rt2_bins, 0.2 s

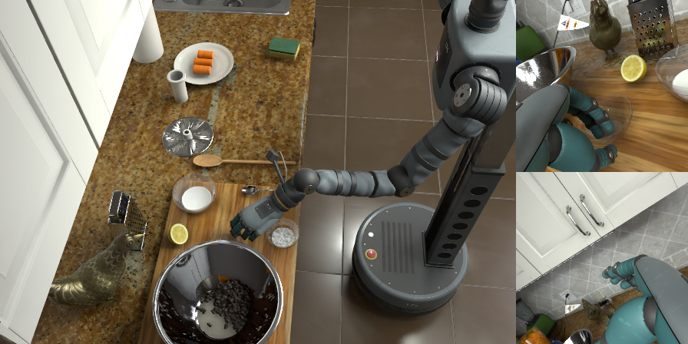R 315 -3 1488, 29 93 -23, 96 -27 13, 96, tips 15 -12 123, 21 106 124, 4 106 125, -13 107 122, -28 104 102. L 588 377 971, 38 -1 -92, -69 -67 -28, 14, tips 15 -32 124, 24 -61 126, 6 -61 126, -10 -40 66, -22 -39 59. Camera 418 1030 2169, 10 -57 -82, -99 -11 -4

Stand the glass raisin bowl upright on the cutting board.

0 128 128 128 128 128 128 0 128 128 128 128 128 128 128 128 128 128 128 128 128 128 128 128 128 128 128 128 128 236 128 125 128 128 132 128 128 132 128 128 128 128 128 128 128
